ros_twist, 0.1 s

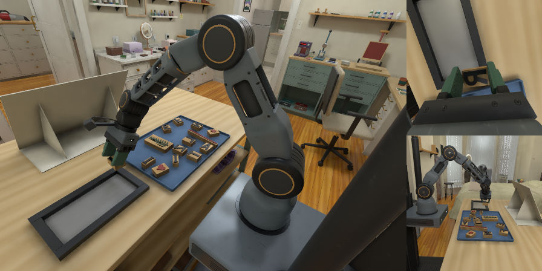R 516 169 928, 8 50 -86, 99 -11 3, 49. Base. Camera 29 413 1351, 45 -71 -55, -81 -58 8

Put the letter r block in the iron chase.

twist: {linear: {x: -0.046, y: 0.059, z: -0.040}, angular: {x: -0.01, y: 0.11, z: 0.31}}
gripper: {position: 0.039}
cmd_vel: {linear: {x: 0.000, y: 0.000}, angular: {z: 0.00}}
